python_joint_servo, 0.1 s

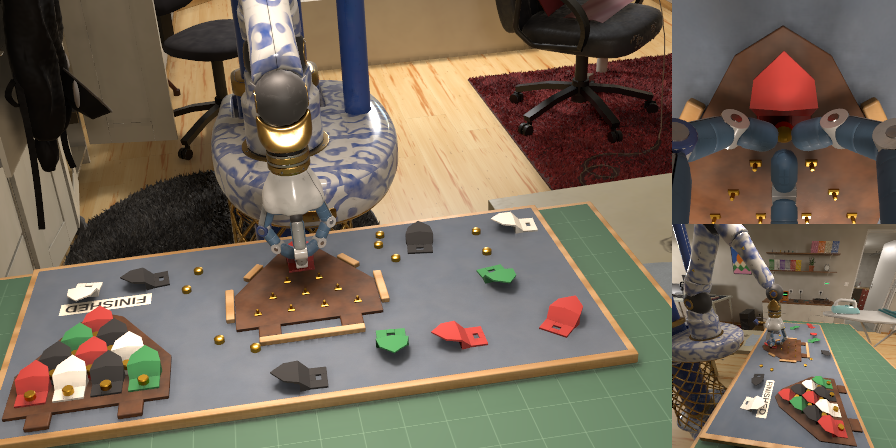R joints 9 21 8 124 -4 35 -57, 428 -8 36, 0 1 -100, 50 86 0, 12, tips 0 -13 133, 12 7 133, -12 7 133. Torso joints 528. Base. Camera 1541 -43 707, -87 7 -49, 12 99 -8
arm.servo_j([0.152, 0.362, 0.143, 2.171, -0.077, 0.615, -1.000])
arm.gripper.move(0.012)
arm.move_thumb(0.000, -0.013, 0.133)
arm.move_index(0.012, 0.007, 0.133)
arm.move_middle(-0.012, 0.007, 0.133)
torso.move(0.528)
base.move(0.000, 0.000, 0.000)

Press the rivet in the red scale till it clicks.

arm.servo_j([0.150, 0.365, 0.141, 2.171, -0.079, 0.612, -0.998])
arm.gripper.move(0.003)
arm.move_thumb(0.000, -0.008, 0.133)
arm.move_index(0.007, 0.004, 0.133)
arm.move_middle(-0.008, 0.004, 0.133)
